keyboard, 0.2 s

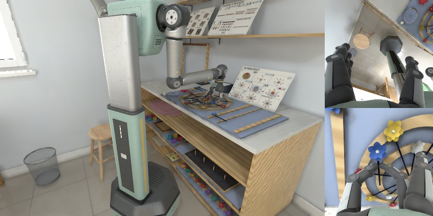R 375 439 1177, -10 99 7, -74 -12 66, 0, tips 0 -11 145, 23 88 141, 0 7 146, -23 88 141. L -221 -7 1557, 0 100 0, 84 0 -53, 126, tips 0 76 145, 23 -74 147, 0 -74 147, -23 -74 147. Base. Camera 1308, -1 38 92, 100 2 0

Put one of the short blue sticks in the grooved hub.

R> a4 f1 w25 q19
